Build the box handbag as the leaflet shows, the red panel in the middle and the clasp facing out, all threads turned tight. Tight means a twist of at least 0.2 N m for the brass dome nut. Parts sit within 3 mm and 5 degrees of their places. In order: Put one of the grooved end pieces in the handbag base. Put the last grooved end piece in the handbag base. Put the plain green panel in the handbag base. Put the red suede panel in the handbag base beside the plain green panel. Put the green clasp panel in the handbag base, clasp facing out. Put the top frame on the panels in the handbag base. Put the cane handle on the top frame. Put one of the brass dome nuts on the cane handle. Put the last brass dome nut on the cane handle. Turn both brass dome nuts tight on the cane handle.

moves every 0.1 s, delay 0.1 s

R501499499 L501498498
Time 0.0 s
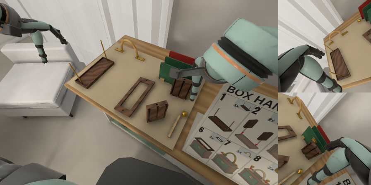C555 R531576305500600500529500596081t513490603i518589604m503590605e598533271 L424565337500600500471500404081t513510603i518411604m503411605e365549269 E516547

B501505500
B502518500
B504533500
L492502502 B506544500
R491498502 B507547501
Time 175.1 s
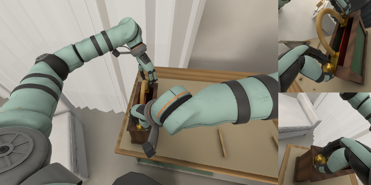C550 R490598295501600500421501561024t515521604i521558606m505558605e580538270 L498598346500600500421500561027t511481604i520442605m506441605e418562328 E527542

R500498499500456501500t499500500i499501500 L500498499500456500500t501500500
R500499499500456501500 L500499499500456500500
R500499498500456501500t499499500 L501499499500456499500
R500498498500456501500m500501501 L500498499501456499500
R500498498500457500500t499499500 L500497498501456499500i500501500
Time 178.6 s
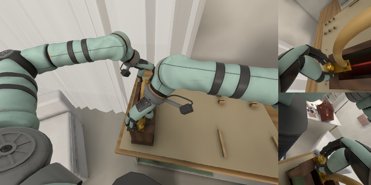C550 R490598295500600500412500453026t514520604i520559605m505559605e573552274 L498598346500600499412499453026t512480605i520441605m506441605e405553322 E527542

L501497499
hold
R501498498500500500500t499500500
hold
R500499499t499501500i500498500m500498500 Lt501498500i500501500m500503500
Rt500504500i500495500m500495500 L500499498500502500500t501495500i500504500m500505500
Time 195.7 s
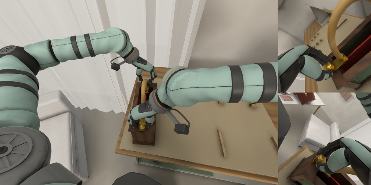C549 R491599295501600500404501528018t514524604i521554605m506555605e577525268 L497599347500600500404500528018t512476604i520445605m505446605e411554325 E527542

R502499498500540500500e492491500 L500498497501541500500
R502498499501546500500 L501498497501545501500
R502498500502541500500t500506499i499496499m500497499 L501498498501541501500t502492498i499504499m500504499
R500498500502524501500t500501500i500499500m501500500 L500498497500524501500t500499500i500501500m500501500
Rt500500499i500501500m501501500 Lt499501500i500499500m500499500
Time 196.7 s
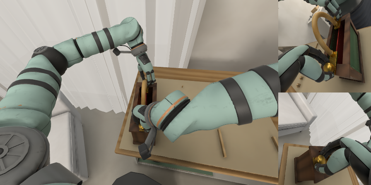C550 R491599295501600499429501571025t514520604i520557605m506558605e574522267 L497599346500600500429500570025t511480604i520442605m505442605e418557328 E527542

R499498499500459501500e516526502 L500498499500460500500e473490489
R500498500501458501500t500500501i500501500e516547507 L499498498501458499500
R501498499500457501500i500502500 L500499499501456500500t501500500
R500498498499456501500t499500501 L500498499500456500500m500499500
R500498498499456501500m500501500 L500498499500457499500
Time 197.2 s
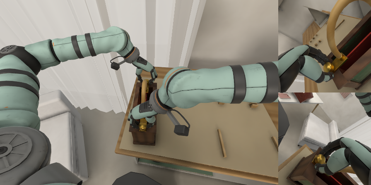C550 R492599296501600501400501507025t514521604i520558605m506558605e580538270 L497599347499600500400499506026t512481604i520441605m505442605e407551323 E527542

R500498498499456500500t499499500 L500498498501457499500
R499499497500462500500 L500498498501462499500
R499499498500478500500 L500497499501479499500
L501497499500494500500
hold
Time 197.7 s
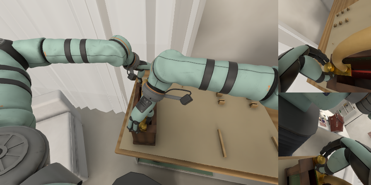C550 R492599295500600500419500441027t513520605i520559605m506559605e571551275 L497599347501600500419501442027t512480604i520441605m505441605e405546322 E527542

L501499498
hold
hold
L500499498
L500499498
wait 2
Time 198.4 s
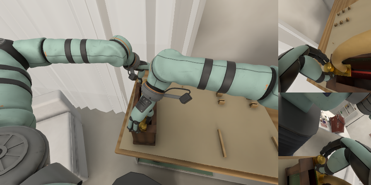C550 R491599295501600500419501441027t513520605i520559605m506559605e571551275 L497599346500600500419500441027t512480604i520441605m505441605e405546322 E527542

R501498498500502500500t500504500i500496500m499497500 L499499498t500497500i500504500m500504500
R501498498500504500500t500505500i500495500m499496500 L498499498500501500500t500496500i500505500m500505500
R500499499500505500500t500505500i500495500m500496500 L499499499500503500500t500496500i500505500m500505500
R500499499500505500500t499500500i500495500m500496500 L500498499500504500500t500496500i499500500m500501500
R500499498500504500500t500502500i499498500m500499500 L500498498501504500500m500499500
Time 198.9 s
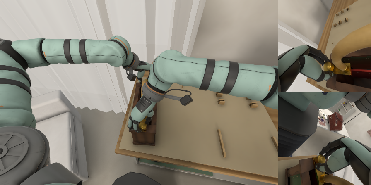C550 R491599295501600500416500446021t513522605i521555606m505556605e572550274 L496599346500600500417500444020t512477604i520444606m505444606e404546321 E527542

R500499498500507500500t500508498i499496499m500498499 L500499498501507500500i499504499m500503499
R501499499501525500500t501514496i499495498m500496498e516491494 L500499498500524501500t501494498i500508498m500506498
R501499500501542500500t502515496i499494498m500495498 L500499498499542501500t501493498
R501499500501549501500 L500498498500550500500t501492498i499509498m500506498
R500498500501550501500t502512496i498493498e506446488 L500498498500550499500t501491498m500507498
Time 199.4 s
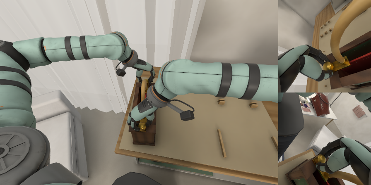C550 R491599295501600500400501499018t513525604i521555606m505555605e580541270 L496599346499600500400499496018t512475604i521444605m505445605e405549322 E527542

R499498499500546501500 L500498497499546499500t502489497m500507497
R500498498500540500500t500512496 L499498497500541500500
R501499498500539500500e490486499 L500498497500540500500
R501498499500545500500e491506506 L500498497500545500500m500506498
R501497499501543501500t501508498i499496499m500497499 L502498497501542501500t502492498i500504499m500503499
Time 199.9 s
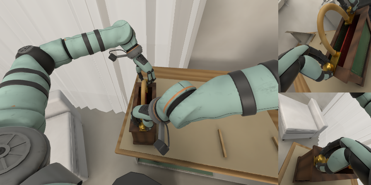C550 R492599295501600499426502567018t513524604i520555605m505555605e575522267 L496599346501600499425501566018t511477604i520446605m505446605e416555327 E527542

R500498499502526501500t501502500i500499500m500499500 L501498497501525501500t500498500i500501500m500501500
R499498499501509500500t501500500i500501500m500501500 L500498497500509501500t499500500i500498500m500498500
R500498499500500500500t500499500i500502500m500502500 L500498498500501501500t499500500i500497500m500497500
R500499499500491500500i500503500m500503500 L501499498501490501500t500500499i500497500m500497500
R500499498500474500500t500499499i500503500m500503500 L501499498501473501500t500501499i500497500m500497500
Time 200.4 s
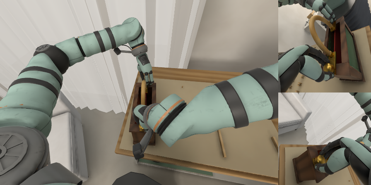C549 R492599296500600500449500586023t513521605i520556605m505556605e570522269 L496599346500600500447501585023t511480605i520444605m506445605e425556330 E527542

R501499498499462499500 L500498498500462500500i500497500
R501499498499458500500 L500498499500459500500i500498500
R499498499500458501500i500501500e516523501 L500498499500458500500m500499500
R499497500501458501500t500500501 L500498499500457499500
R501498499500457501500 L501498500501456499500t501499500
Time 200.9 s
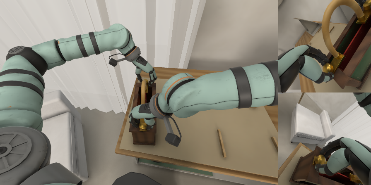C549 R492599296502600501403501523026t513520604i520559605m505558605e580533269 L496599346499600500402500520027t511481604i520441605m506442605e408552324 E527542

R501499498499456501500 L501498499501456500500
R500499497499456501500m500501500 L500498498500456499500
R500498498500456500500 L499498498500456499500
R500499498500462500500t499504500i500495500m500497501 L500498498501463499500t501497501i500504500m500503501
R500499498t499506500i499494500 L501497499501481499500t501496501i500505500m500504501
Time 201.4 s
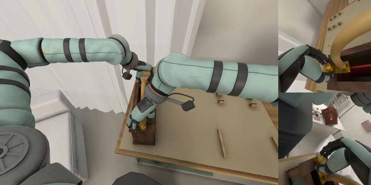C549 R492599295500600500413500451026t513520605i521559605m505559605e575549273 L496599346500600499414499449026t512480604i520441605m506442605e404546321 E527542

R500499499500498499500i499494500m500495500 L501498499500497500500t501496500i500505500m500505500
R501499498500503499500t500500499i500494500m500494500 L501498498500504500500t501499500i500506500m500506500
R501499498500504500500t500503499i500498499m500498499 L501498498500505500500t501496499i500502499m500502499
R500499499500505500500t501509498i499496499m500497499 L500499499500505500500t501490498i499503499m500504498
R501499499501511500500t502515496i499495498m500495497 L500499498500511500500t501485496i499505498m500506497
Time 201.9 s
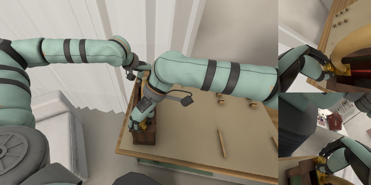C550 R492599295500600500415500447020t512522605i521554606m505555606e572550274 L496599346500600500417500445020t513478605i521446606m505445606e404546321 E527542

R501499499501529500500t502516496i499493498m500493497 L500498498500528501500t501485496i499507498
R500499499500544500500 L501498498500544501500m500507497
R500498500500550500500e515458489 L501498498500550500500t501487496
R500499500501550500500 L501498498500549499500
R501498499501544500500 L501498498500545499500
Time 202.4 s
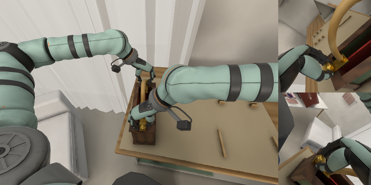C550 R491599295501600500401501513018t514524605i521554606m506555605e580539270 L496599346499600500400499509018t512477604i521446605m506446605e405549322 E527542

R501498498500539501500e484463494 L501498498500541499500
R501499498500541501500e495498502 L501498498501541500500
R501498499500546501500 L501498497501546501500
R501498500501539501500t500507498i499496499m500497499 L501498497501540501500t501493498i499503499m500503499e535501511
R500498499502522500500t501500500i500499500m500499500 L501498498501522501500t500499500i500499500m500499500
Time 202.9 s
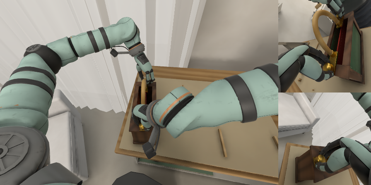C550 R492598295500600499446501584019t514523605i521554606m506555605e571522268 L496599346501600500444501583019t513478604i520447605m506446605e423555329 E527542

Rt500499500i500501500m500501500 Lt499500500
R500499499500500500500t501499500i500502500m500502500 L500499498500499501500t499501500i500498500m500498500
R501499499500487500500t500499500i500503500m500502500 L501498498500487501500t499501500i500497500m500497500
R501499499499470499500t500498500i500503500m500503500 L501498499500471501500t500501500i500497500m500497500
R501499498499461499500t500497500i500503500 L500499499500461500500t500501499
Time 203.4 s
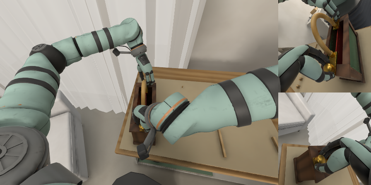C550 R492599295501600500439501579024t514521605i521556606m506557605e572523269 L496599346500600500437500578025t512481605i520444605m506443605e423555330 E527542

R500498498500458500500 L499498498501458500500
R499498499500458501500t500499500i500502500e517528502 L499498498501458500500m500499500
R499498500500458501500i499501500 L499499499500457500500t500499500i500498500
R501499499499457501500t499501500 L501499500500456500500
R501498498499456501500 L501498500500457499500
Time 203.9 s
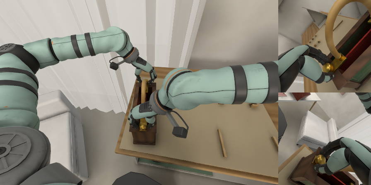C550 R492599296502600500400502503028t513519605i520559606m506559605e580539270 L496599346499600500400499499027t512481604i520441605m506441605e406549323 E527542

R500498497499456501500 L500498498500457499500
R499498498500456500500 L499498497501457500500
R500499498500464500500 L500498498501465500500
R500499498500482500500 L501498499501482499500
hold
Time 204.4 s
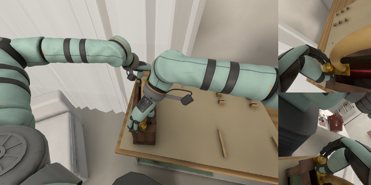C550 R492599295500600500419500442027t513519605i520559606m506559605e572550274 L496599346500600500420500440027t512481604i520441605m506441605e405545321 E527542

L501498499
hold
hold
R500498499500500500500
L500498499
hold
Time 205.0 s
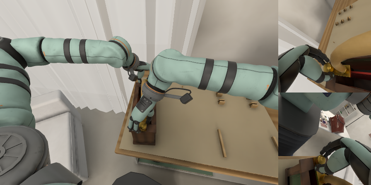C550 R492598295500600500419500441027t513519605i520559606m506559605e571551275 L496599346500600500421500439027t512481604i520441605m506441605e405545321 E527542

R501499498
hold
hold
R502499498500498500500m500501500 L499498499500499500500m500499500
R503500498500496500500t500505500i500496500m500497500 L498498500500498500500t500498500i500502500m500503500
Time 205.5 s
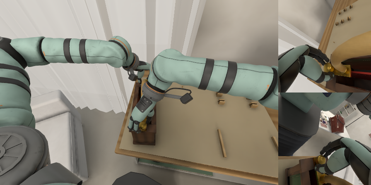C550 R492599295500600500420500440028t513519605i520559606m506559605e571551275 L496599347500600500421500439027t512481604i520441605m506441605e404544321 E527542

R502499498500498500500t500507500i500494500m500495500 L499498499500500500500t500496500i500505500m500505500
R501499498500502500500i500493500 L500498499500503500500t500496500
R501499499500504500500t500506500i500493500m499500500 L500498499500504500500t500496500i500505500m500505500
R501499499500505500500t500504499i499497499m499497499 L500499498500505500500t500496500i499500500m500505500
R501499499500505500500t501509497i499496498m499494498 L500499498500505500500t500499500i499502500m500501500
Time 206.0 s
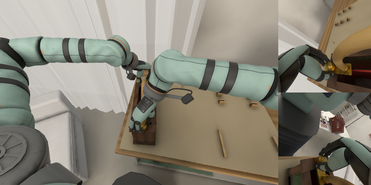C550 R492599295500600500419500442019t513525605i521554606m505558606e572551274 L496599347500600500419500442020t513477604i521444606m506445606e404544321 E527542

R500499499500508500500t501514495i498493497m500491497 L500499498500508500500t501494498i499505498m500503498
R500499499501524500500 L500499498500524501500t501490497i499508498m499506497
R501498500501542500500e525481489 L500499497500542501500t501489497i499509498
R501498500500550500500t501513496 L501499497500550500500
R501499501501551500500i499492498m499491497 L500499498500550499500i499509497m500507497
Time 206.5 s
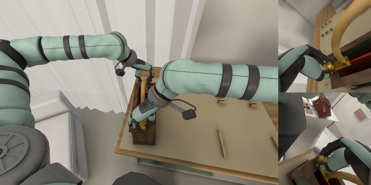C549 R492599295501600500400501495017t513527604i520555606m506558606e580542270 L495599347499600500400499495018t512475604i520444606m505446605e404547322 E527542

R501498501501547500500 L500499497500547499500
R502498500500543501500 L500499497500544500500
R502499500500543500500e491483499 L500498497500544501500e517508507
R502498500501547500500 L500498497500548501500
R502497501502539501500 L501498498499539501500
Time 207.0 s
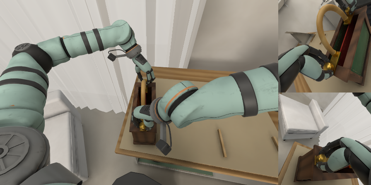C550 R492599294501600499432502573017t512526604i522555606m505556605e576524268 L495598346501600500432500573017t514476604i520446604m504446605e419553328 E527542

R501497501502520501500 L501498498500519501500t499488496i499505499
Rt504514496i497490497m500495498
Rt504513496i497491497m500497499
Rt504515496 L501498498500501500500t496488496i499504499m501506498
hold
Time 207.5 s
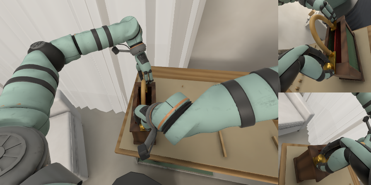C550 R492598295500600500446500584017t511525605i520555606m505554605e573523269 L495598346500600500445500584017t516476604i520447605m505446605e423553330 E527542

hold
Rt502508498i499495499m500498499 Lt497494499i500502500m500503499
Rt500500499i501500500m500499500 Lt500499500i501500500m499500500
Rt500499500i500501500m500501500 Lt500501500i500499500m499499500
Rt500499500i500502500m500502500 Lt500501500i500498500m500498500
Rt500499500i500502500m500503500 Lt499502500i500497500m500498500
Rt500498500i500503500m500503500 Li500497500m500497500
Rt501495500i500503500m500504500 Lt500502500
Rt502497499
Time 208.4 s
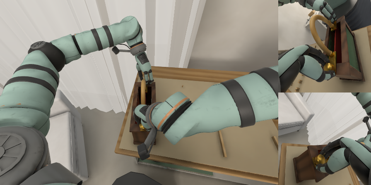C550 R492598295500600500446500584024t511521605i520558606m505557605e573523269 L495598346500600500446500584024t516480605i520443605m505443605e423553330 E527542

hold
Rt501500500 Lt499500500i500499500m500499500
Lt498500500
Li500499500m500499500
R500499498500490500500 L500499499500490500500t498500500i500499500m500499500
R500499498500472499500 L500499499500472500500
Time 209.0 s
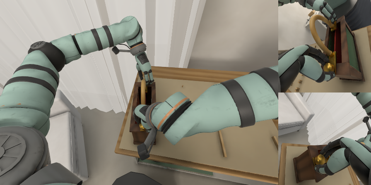C550 R492598295500600500440500580029t512519605i520560606m505560605e574524268 L495598346500600500441500581027t514481605i520441605m505441605e422553329 E527542

R501499498500460499500e516508496 L500499499500460500500
R500499499500458500500e516518499 L500498499500457500500
R500498500500458501500e516535503 L500497499500457500500
R500499499500457501500 L500498499501457499500
R501499499500455501500 L500499499501456499500
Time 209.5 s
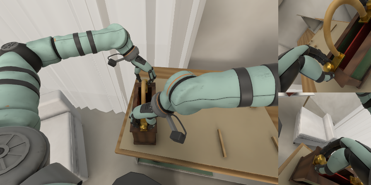C550 R492599295501600500403501523029t512519605i520560606m505560605e581532268 L495599347499600500402499522028t513481605i520441605m505441605e409550325 E527542

R500499498499455500500 L500498499500456499500
R499499498500456500500 L500498499500456499500
R499499498500456500500 L500498498500456500500
R500499498500465500500t500506500i500493499m501496500 L501497498501466500500t500495500i500504500m500505500
hold
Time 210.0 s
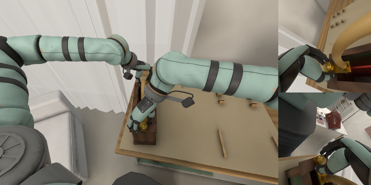C550 R492599295499600500420499439027t512520605i520558606m505559605e571552274 L495599347500600500420500440026t513480605i520442605m505442605e404543321 E527542

R501499499501499499500i500493500m500496501 L501498499501499500500t500495500i500504500m500505500
R501499498500504499500t500500499i500499500m500496500 L501498499500504500500t499500500i500504500m500505500
R501499498500505499500t500499500i499500500m500495500 L501498499500505500500i500502500m501500500
R501499499500505500500m500497500 L500499498500505500500t500494499m500502499
R501499499501513500500t501507499i499495499m500498499 L500499498500513500500t501487497i499502499m500503498
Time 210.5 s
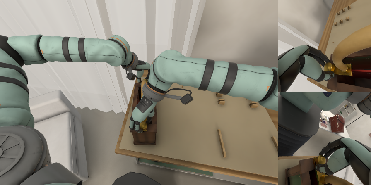C550 R492599295500600500418500443022t512521605i520555606m506554606e572551274 L495599347500600500418500443021t513479605i520445605m505445605e404543321 E527542

R501499499501532500500t502512497i499493498m500496497 L500499498500532500500t501484495i499505498m500506497
R501499499500546500500t502516496i499491498m499494497e527477488 L500499498500546500500t501488497m500505498
R501498499500551500500 L501498498500550500500i499507498m500506498
R501498499501542501500t505514497m499493498 L502498497500541499500t499490497i499508498
R500497498501521501500t505512497i498490497 L501498497500522499500t498489497
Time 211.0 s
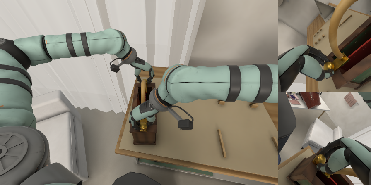C550 R492599295501600500401501514017t510524604i521554606m505552605e581537269 L495599347500600500401500513018t516476604i520445605m505446605e406548323 E527542

R500497497m500496499
R500498497500501501500 Lt496492498i499503500m500504499
Lt496491497i499503499m500505498
Rt507513496 Lt496489497i499504499m500506498
R500499498
Lt496489497i500505499
hold
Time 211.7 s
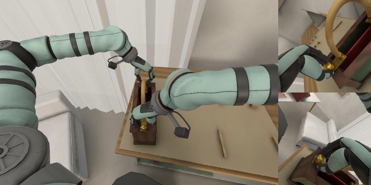C550 R492599295500600500402500519016t510524604i521554606m505552605e581536268 L495599346500600500402500519018t515476604i520445605m505446605e407548323 E527542

hold
Rt505508498i499493498m500498499 Lt497493498i499503499m500504498
Rt501502500i500498500m500499500 Lt499498500i500501500m500501500
Rt500499500i500501500m500501500 Lt500501500i500499500m500499500
Rt500499500i500502500m500502500 Lt500501500i500498500m500499500
Rt501498500i500502500m500502500 Lt500502500i500498500m500498500
Rt501498500i500503500m500503500 Lt500502500i500497500m500497500
Rt501495500i499506500m500506500 Lt500504500i500496500m500496500
Rt502496500i499505499 Lt499503500i500497500
Rt502498500 Lt498502500
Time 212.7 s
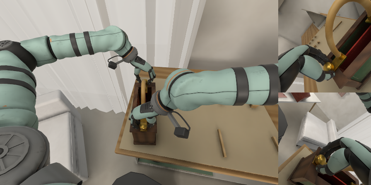C550 R492599295500600500402500519029t510518604i520560606m505559605e581536269 L495599347500600500402500519028t515481605i520440605m505440605e407548323 E527542

Rt502500500m501502500 Lt498501500
Ri500499500
Ri500499500 Lt499501500
R501498499500494500500t501500500 L500498498501494500500
R501498498500477499500 L500498498501477501500
R501499497500462500500 L500499499500462501500
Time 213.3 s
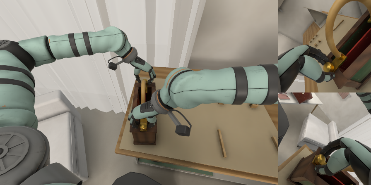C550 R492599295501600500401501510030t512518604i520560605m506561605e581537269 L495599347500600500400500510029t513482605i520440605m505440605e406548323 E527542

R501499497499456501500 L500499499500456500500
R501499497499461500500t500503500i500497500m500496500 L500498498500461499500t499495500i500504500m500504500
R500498498500478500500t500504500i500496500m500495500 L501497498501478499500i500505500m500505500
Rt500504500i500495500m500495500 Lt500495500i500505500m500505500
R501499498t500504500i500495500m500495500 L501498498500499500500t500495500i500505500m500506500
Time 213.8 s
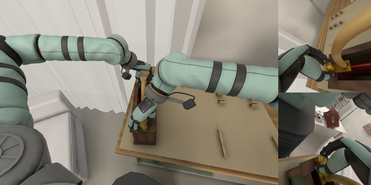C550 R492599295500600500412499452023t513521604i520557605m506556605e575550273 L495599347500600500412500452022t513478605i520444605m505444606e404542320 E527542

Rt500504500i500495500m500495500 Lt500500499i499500500m500506500
Rt500499500i500497500m499500500 Lt501493498i499504499m500504498
Rt501507498i499497499m499496498 Lt502483495i499508498m500507496
Rt502517495i499493497m499491496 Lt503474491i498513496m500512494
Rt502521493i498490497m500489496 Lt503475490
Rt501517495i499492498m500491497 Lt503474490i498513495m499513494
Ri499491498
Rm500491496 Lt502475490
Lt502476491
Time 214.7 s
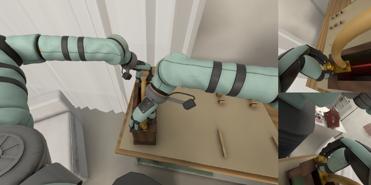C550 R492599295500600500412500452018t514524604i520553605m505555605e575550273 L495599346500600500412500452017t513476604i520446605m505446605e404542320 E527542

Rt500517494i498491497m500490496 Lt501482494i499509497m500509496
Rt501520493i498490496m500489496
Rt501522492i498489496m499488495
Rt501524491i498488496m499487495
hold
R501499498t500519494i498491497m500490496 L501498499
Rt500516494i499492497m500491496
Rt500519493i499490496m500489495
Rt500522492i499489496m500488495
Rt500524491
R501498499500504500500i498489496
R501498498500511500500 L501498498
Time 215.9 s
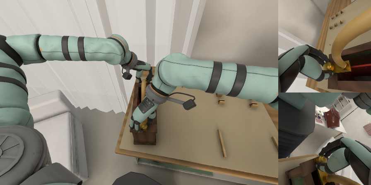C550 R493599295500600499411500455017t513524604i521553605m506555605e576550273 L495599347500600500412500452018t513476604i521446605m505446605e404542321 E527542

R501499498500515500500m499487494
R501498499500516500500
R501498499500516500500e508490496
R500499499500516500500
R500498500500516500500t505523492m499485494 L501498499
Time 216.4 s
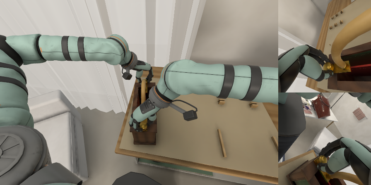C550 R493599294500600499402500480016t509525604i521551604m506556605e580547271 L495599347500600500412500452017t513476604i521446605m505446605e404542321 E527542

R501498500500516500500
R500498500501516500500t508523491
R501498501501516500500
R501498501500516500500
R501498501500516500500
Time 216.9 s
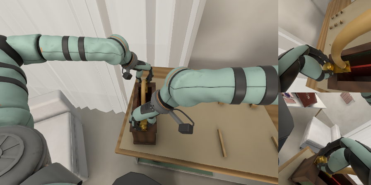C549 R492599294500600500400500510016t509526604i521551604m506556606e582540269 L495599347500600500412500452017t513476604i521446605m505446605e404542321 E527542

R501499501500516500500e495476497
R501498501500516500500
R502498501500512500500t508522491m499483492
Lt501480493i498510497m500511496
Lt501479493
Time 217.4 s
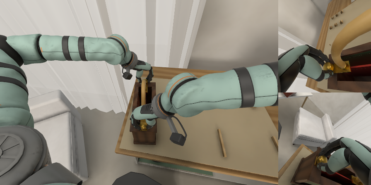C549 R492599294499600499406500534016t510526604i521551604m507556606e580529268 L496599347500600500412500452017t513476604i521446605m505445605e404542321 E527542

Lt500482494i498509497m500510496
R501498500t509523491
R501498500501502499500
R501499502501509499500 Lt501482494
R502499502500515499500
R502498502500511500500
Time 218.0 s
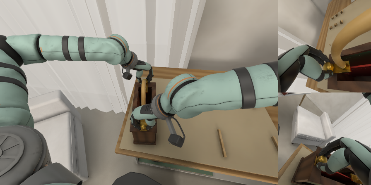C550 R492599295500600499408500539016t512525604i521551604m508556606e579526268 L495599347500600500412500452017t512476604i521446605m505445605e404542321 E527542

Lt502480493i498511497m500511495
Lt502477492i498512497m500513495
R502499501t509523490i497492497 Lt503475490i497513496m500514494
hold
hold
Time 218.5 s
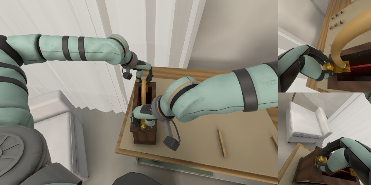C549 R492599295499600499412500547016t512525604i521551604m508556606e578524267 L495599347500600500412500452017t512475604i520446605m505445605e404542321 E527542

R502499502501509499500 Lt501478492i499512496m500512495
R502499503501515499500 Lt500483494i499510497m500510496
R502498503500511500500
R502498502 Lt500480493i498511496m500512495
Lt501478492i498512496m500513494
